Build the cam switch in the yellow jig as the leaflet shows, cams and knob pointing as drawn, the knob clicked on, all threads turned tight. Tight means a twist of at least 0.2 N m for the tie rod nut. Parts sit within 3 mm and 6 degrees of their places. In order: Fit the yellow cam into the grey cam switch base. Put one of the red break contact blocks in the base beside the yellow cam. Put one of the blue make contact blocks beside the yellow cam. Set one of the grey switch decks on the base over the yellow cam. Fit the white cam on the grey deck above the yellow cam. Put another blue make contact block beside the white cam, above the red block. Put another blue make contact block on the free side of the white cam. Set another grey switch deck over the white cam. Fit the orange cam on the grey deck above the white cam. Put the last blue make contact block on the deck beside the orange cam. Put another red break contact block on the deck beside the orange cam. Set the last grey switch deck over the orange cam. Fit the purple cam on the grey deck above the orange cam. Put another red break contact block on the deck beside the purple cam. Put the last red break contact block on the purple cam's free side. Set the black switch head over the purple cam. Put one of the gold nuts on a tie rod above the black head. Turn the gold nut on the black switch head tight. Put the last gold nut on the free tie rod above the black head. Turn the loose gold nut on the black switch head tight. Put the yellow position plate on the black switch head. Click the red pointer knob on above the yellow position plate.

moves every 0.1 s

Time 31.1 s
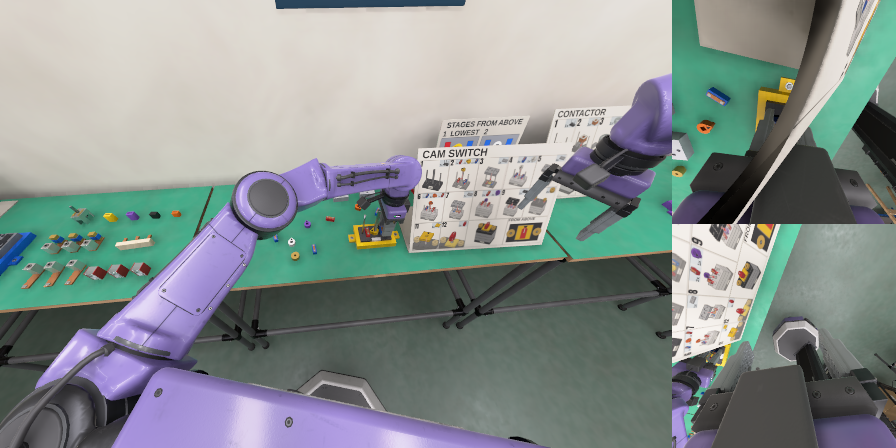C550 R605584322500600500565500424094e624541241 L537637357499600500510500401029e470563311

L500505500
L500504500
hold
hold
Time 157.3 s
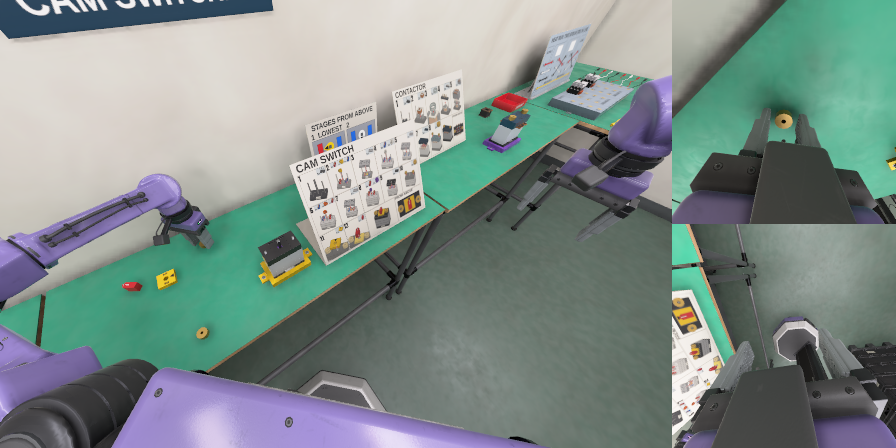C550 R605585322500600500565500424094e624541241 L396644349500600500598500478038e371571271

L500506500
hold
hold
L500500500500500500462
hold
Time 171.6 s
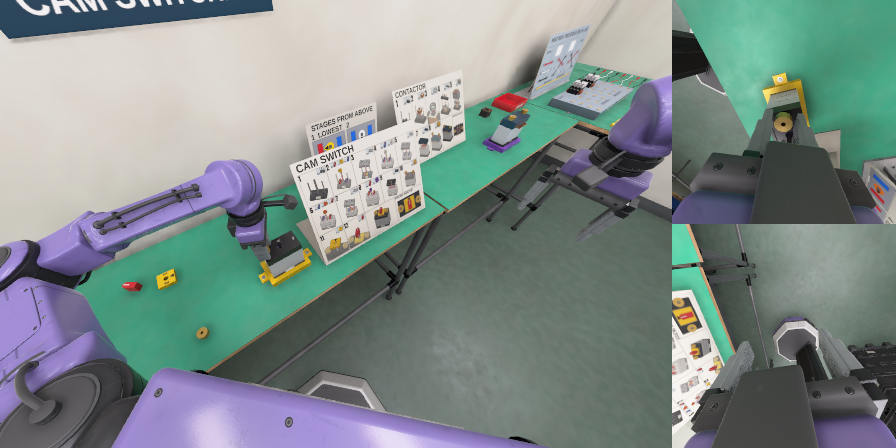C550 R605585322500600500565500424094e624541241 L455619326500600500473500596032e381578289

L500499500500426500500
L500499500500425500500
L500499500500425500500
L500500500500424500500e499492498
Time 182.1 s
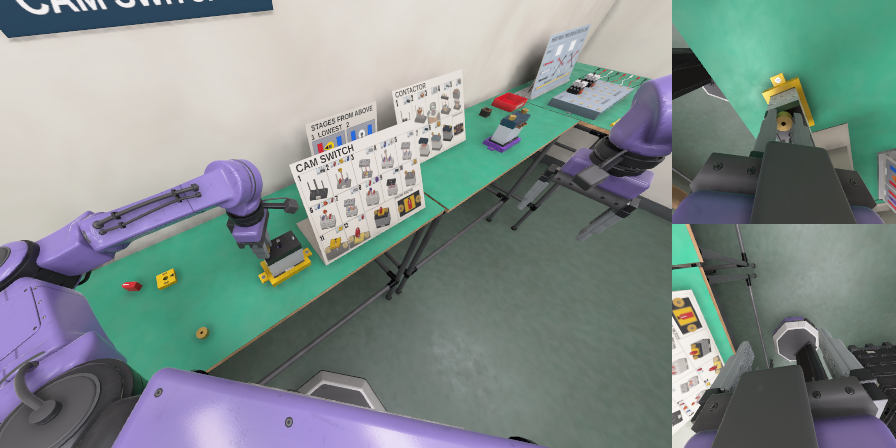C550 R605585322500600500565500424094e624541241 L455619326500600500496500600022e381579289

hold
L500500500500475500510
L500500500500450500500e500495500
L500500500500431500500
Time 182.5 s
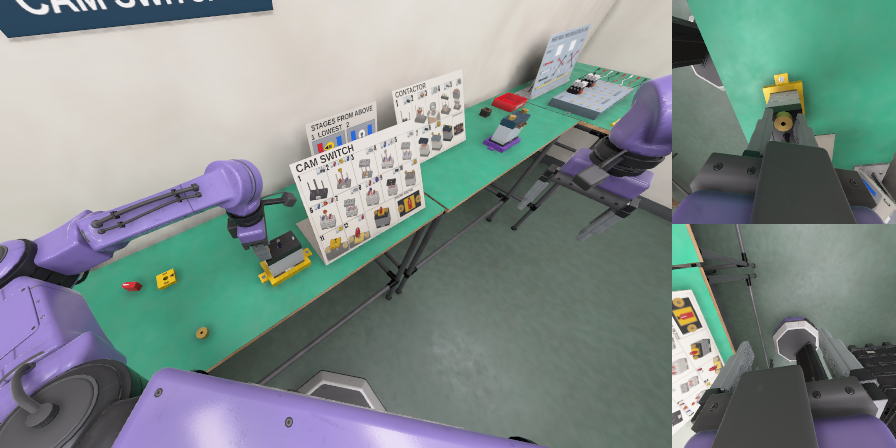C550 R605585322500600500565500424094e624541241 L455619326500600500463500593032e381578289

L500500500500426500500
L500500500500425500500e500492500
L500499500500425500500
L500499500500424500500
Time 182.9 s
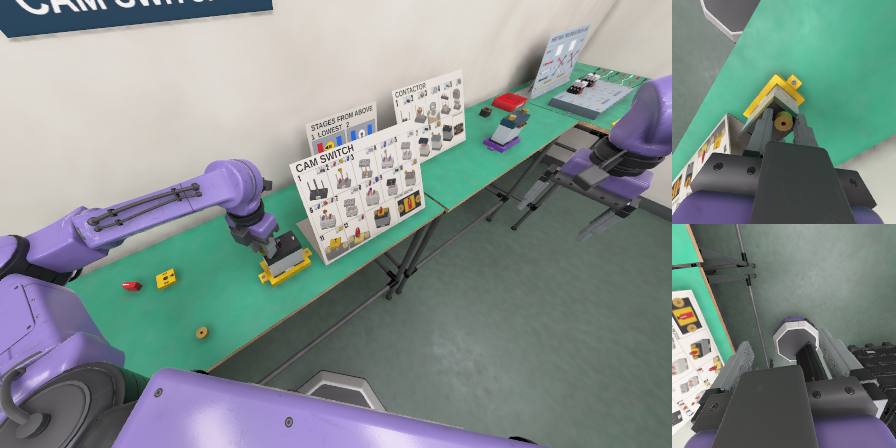C550 R605585322500600500565500424094e624541241 L455619326500600500409500540032e380575289

L500500500500424500500e499492499
L500500500500424500500
L500500500500425500500
L500500500500425500500e499494499
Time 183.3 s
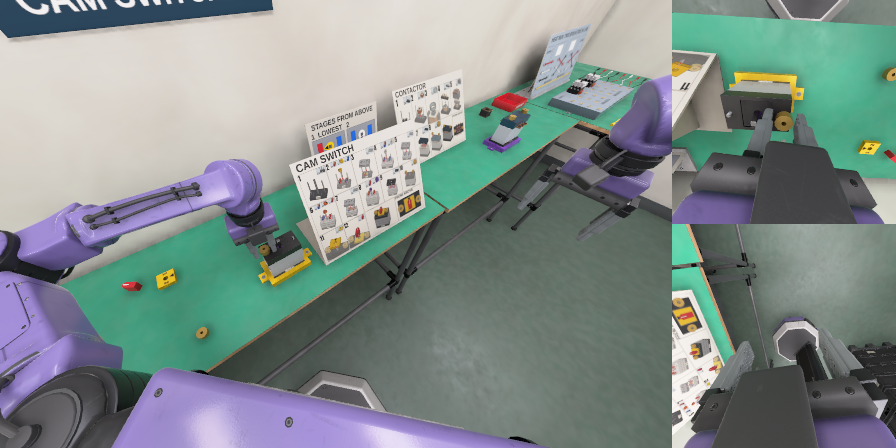C550 R605585322500600500565500424094e624541241 L455619326500600500417500444032e380572288

L500500500500425500500
L500500500500424500500
L500499500500424500500e501493500
L500499500500424500500
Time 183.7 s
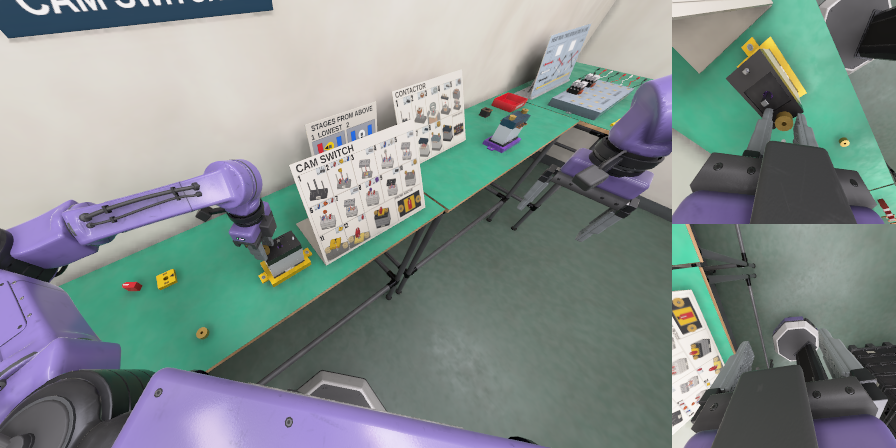C550 R605585322500600500565500424094e624541241 L455619326500600500492500400032e380570288

L500500500500425500500
L500500500500425500500e499494499
L500500499500425500500
L500500499499425500500
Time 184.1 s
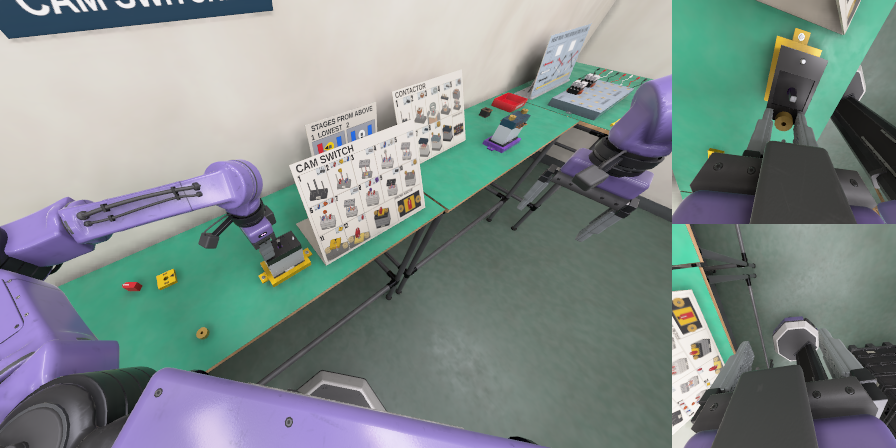C550 R605585322500600500565500424094e624541241 L455619326500600500573500431032e380568288

L500500500500424500500e499495499
L500500500500424500500
L500500500500424500500
L500500500500425500500
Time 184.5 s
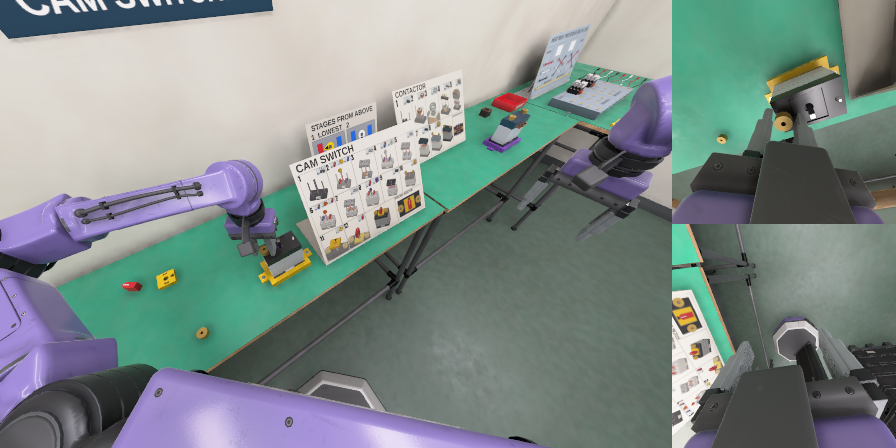C550 R605585322500600500565500424094e624541241 L455619326500600500599500514032e380565288

L500499500500433500500e500494499
L500499500500474500500
L500500500500522500468
L500500500500558500500
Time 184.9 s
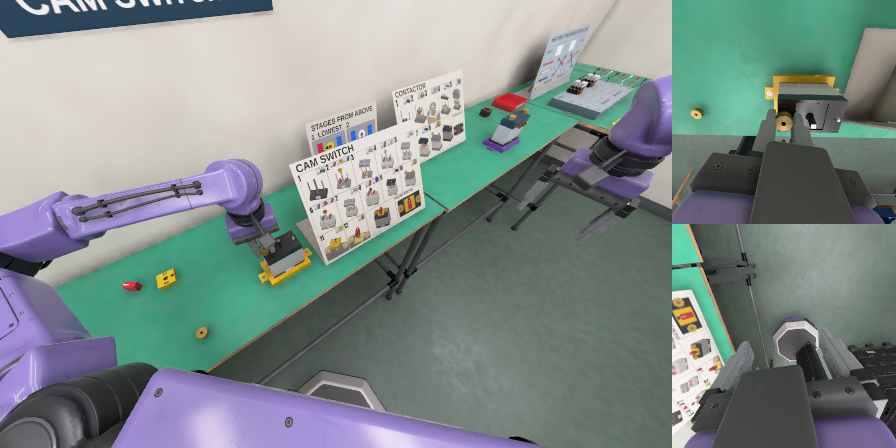C550 R605585322500600500565500424094e624541241 L455619326500600500594500535024e380564288

L499501500500572500500e500509501
L500500500500575500500
L500500500500575500500
L500500500500575500500
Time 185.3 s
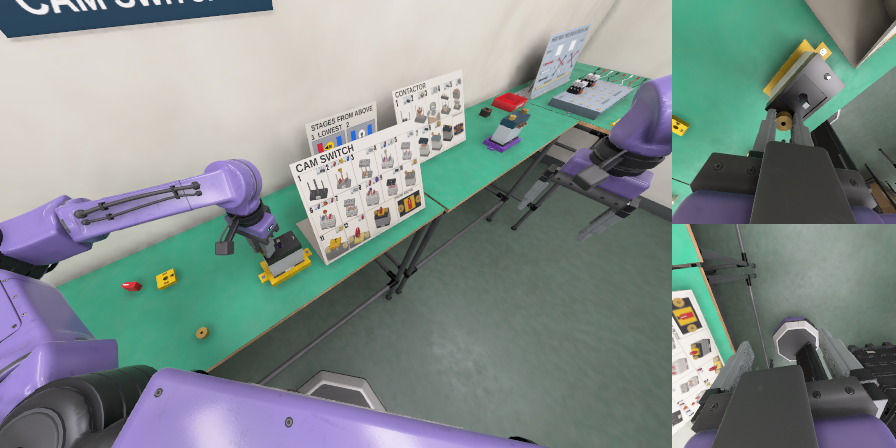C550 R605585322500600500565500424094e624541241 L455619326500600500586500450024e380566288

L500500500500575500500e501508502
L500500500500576500500
L500500500500576500500
L500500500500576500500e500507501
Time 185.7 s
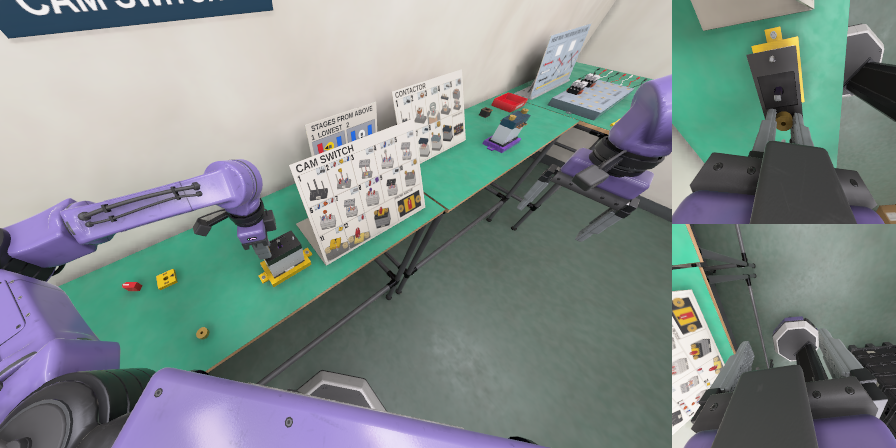C550 R605585322500600500565500424094e624541241 L455619326500600500515500401024e380569288

L500500500500575500500
L500500500500575500500
L500500500500576500500e500508501
L500500500500576500500
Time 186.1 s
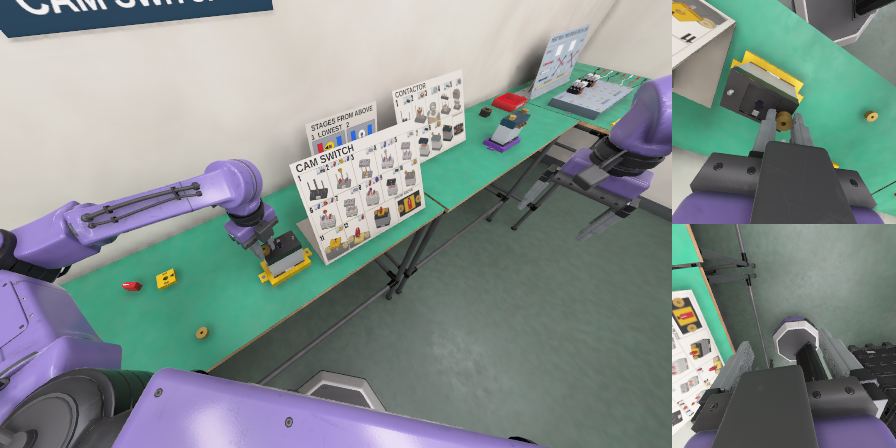C550 R605585322500600500565500424094e624541241 L455618326500600500432500427024e380570288

L500500500500576500500
Re501500500 L500500500500575500500e500509501
L500500500500575500500
L500500500500576500500
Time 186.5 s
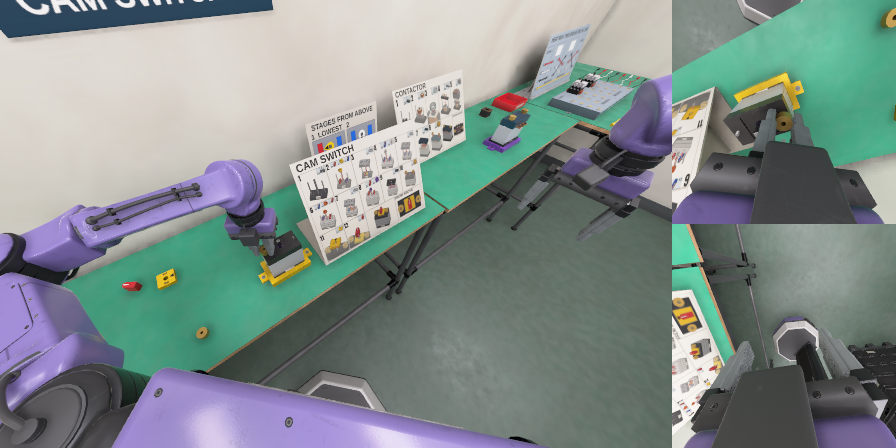C550 R605585322500600500565500424094e624542241 L455619326500600500400500507024e380574289

L500500501500576500500e500510500
L500500501500576500500
L500500500500575500500
L500500500500575500500
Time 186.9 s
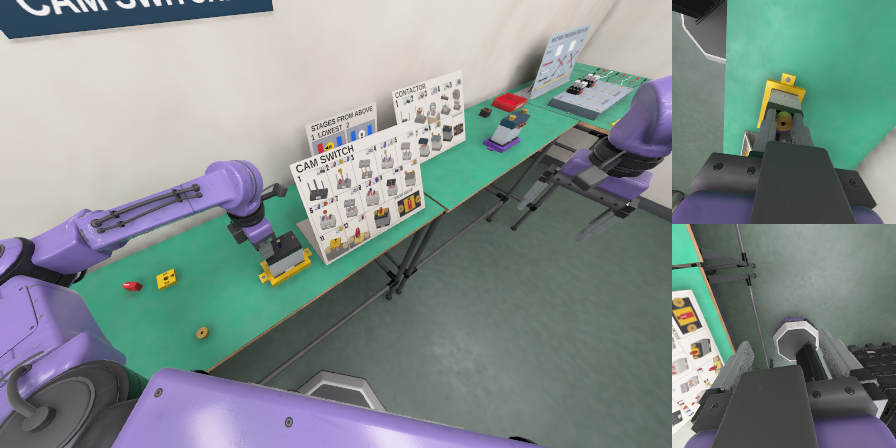C550 R605585322500600500565500424094e624542241 L455619326500600500443500582024e380577289

L500500500500571500500e500510500
L500500500500551500500
L500500500500527500500
hold
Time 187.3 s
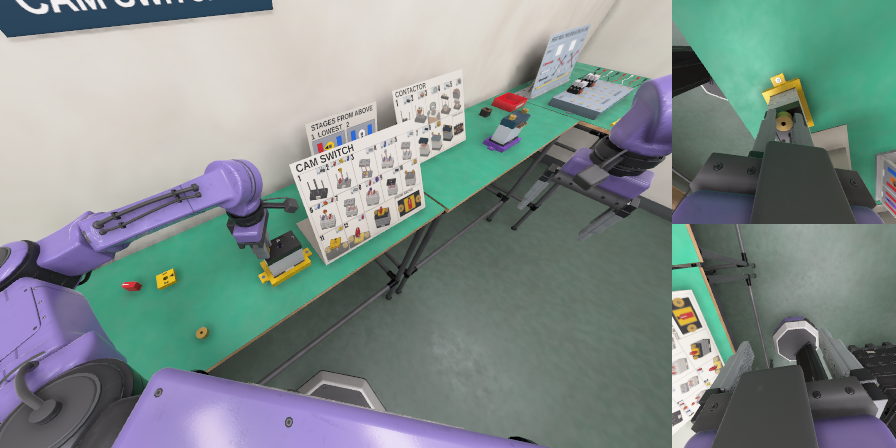C550 R605585322500600500565500424094e624541241 L455619326500600500495500600024e381579289

hold
hold
L500500500500475500510
L500500500500450500508
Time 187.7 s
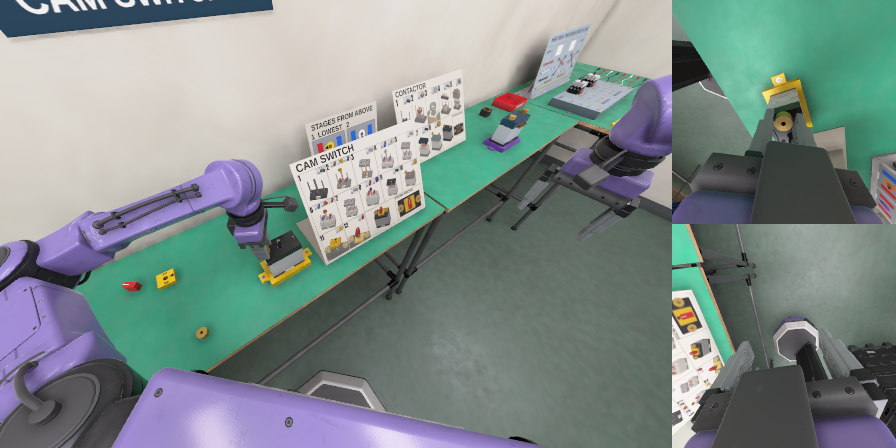C550 R605585322500600500565500424094e624541241 L455619326500600500482500598034e381579289

L500500500500432500500e500492500
L500500500500426500500
L500500500500425500500
L500500500500424500500e499492499
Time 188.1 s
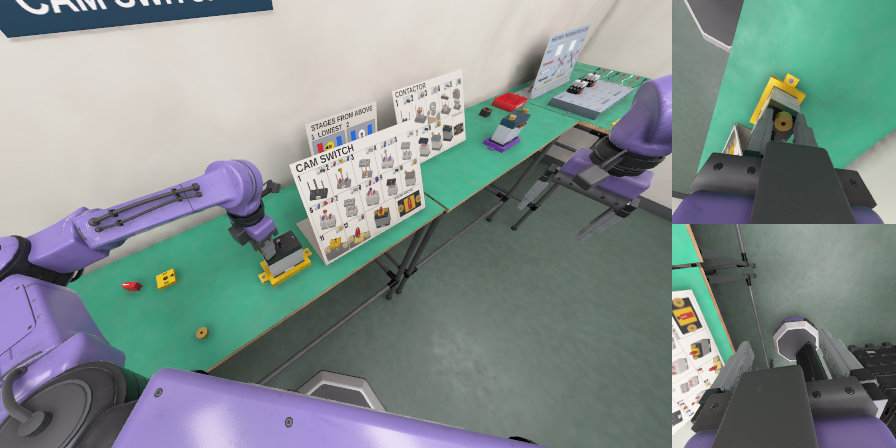C550 R605585322500600500565500424094e624541241 L455619326500600500413500550032e380575289

L500499500500425500500
L500500500500425500500
L500500500500425500500e499494499
L500500500500424500500
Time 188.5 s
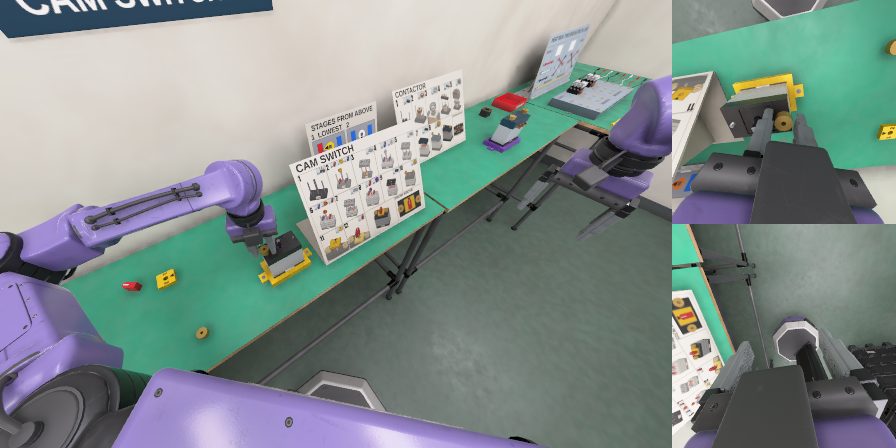C550 R605585322500600500565500424094e624541241 L455619326500600500407500464032e380573289

L500500500500424500500
L500499500500424500500
L500500500500425500500e501493500
L500500500500425500500
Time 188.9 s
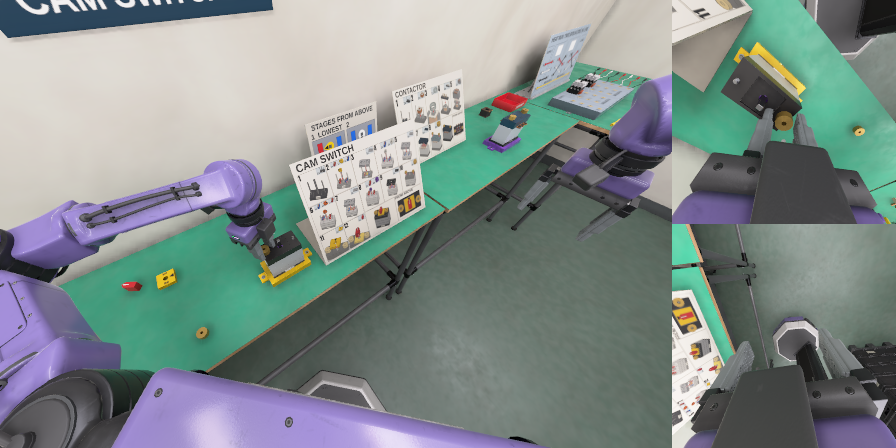C550 R605585322500600500565500424094e624541241 L455619326500600500460500408032e380570288

L500500500500425500500
L500499500500424500500e501493500
L500499500500424500500
L500500499499424500500
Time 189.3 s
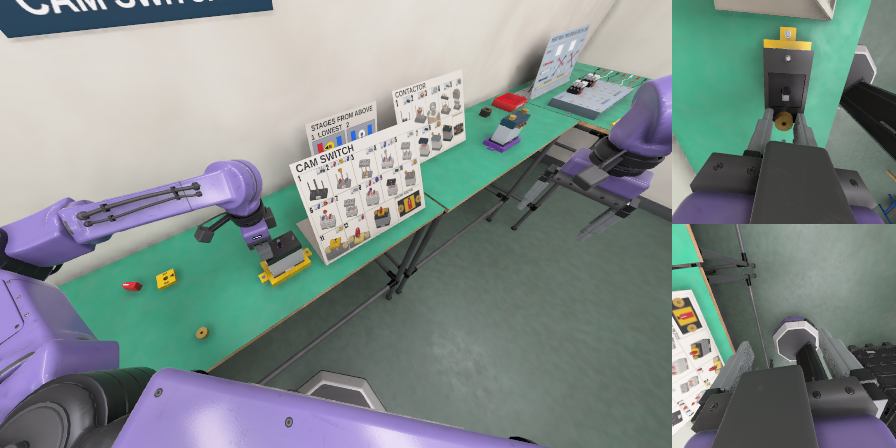C550 R605585322500600500565500424094e624541241 L455619326500600500556500417032e380568288

L500500500500425500500e499495499
L500500500500425500500
L500500500500425500500
L500500500500424500500e500493499
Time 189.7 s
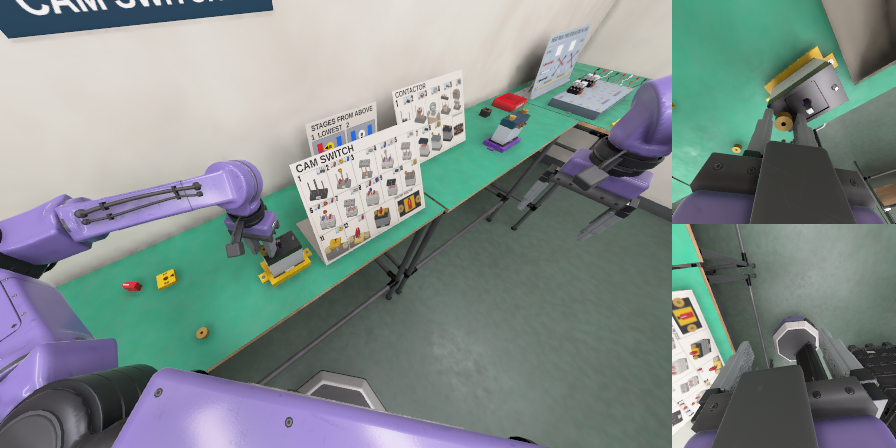C550 R605585322500600500565500424094e624542241 L455619326500600500600500492032e380565288

L500500500500424500500
L500500500500433500500
L500500500500474500500e500499500
L500500500500522500468
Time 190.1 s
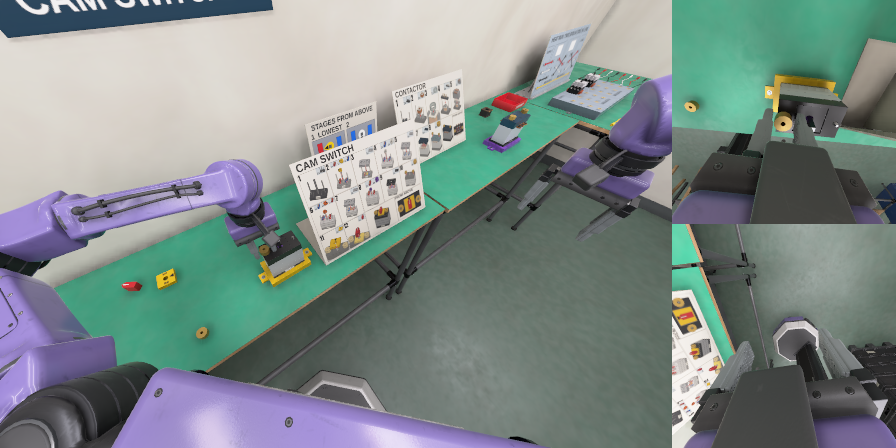C550 R605585322500600500565500424094e624542241 L455619326500600500587500549029e380563288

L500500499500557500500
L500500500500572500500e498509500
L500500500500575500500
L500500500500576500500
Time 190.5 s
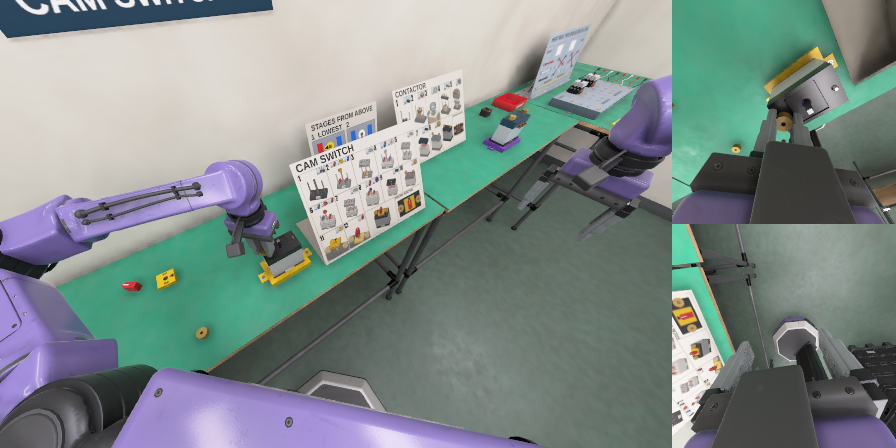C550 R605585322500600500565500424094e624541241 L455619326500600500595500470022e380566288

L500500500500576500500
L499500500500576500500e499508500
L499500500500575500500
L499500500500575500500
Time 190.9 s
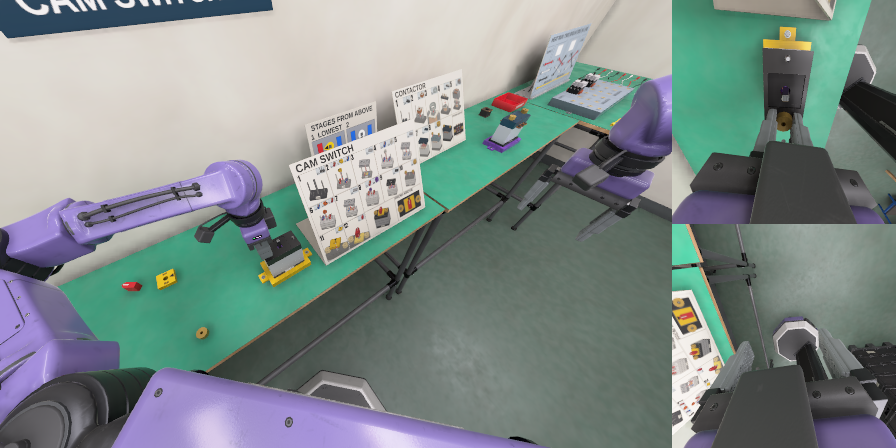C550 R605585322500600500565500424094e624542241 L455619326500600500536500407022e380568288

L499500500500575500500e500508501
L499500500500576500500
L499500500500576500500
L500500500500576500500e501507502
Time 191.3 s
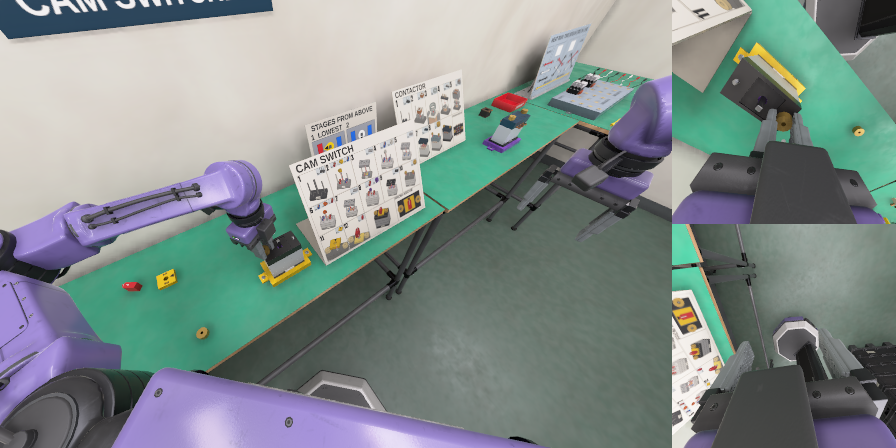C550 R605585322500600500565500424094e624542241 L455619326501600500460500408022e380571288

L500500500501575501500
L500500500501575500500
L500500500500576500500e500508502
L499500501500576500500
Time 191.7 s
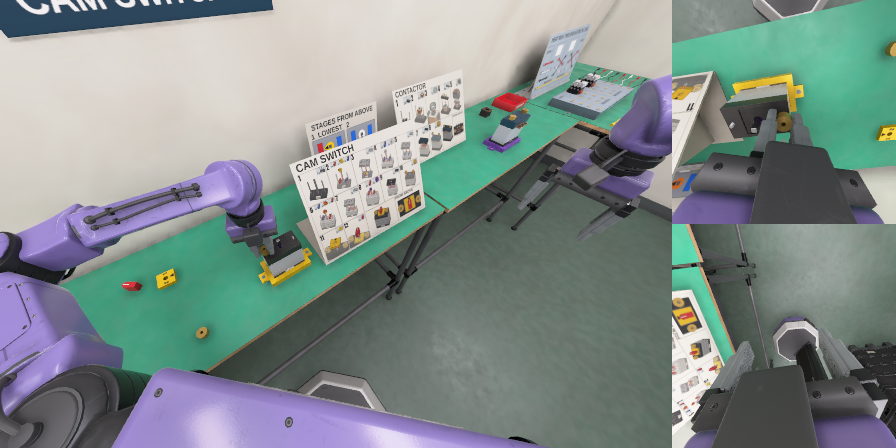C550 R605585322500600500565500424094e624541241 L455619326500600500401500485022e380572288

L500500501500576500500
L500500501500575500500e502510501
L500500501501575500500
L500500500501576500500
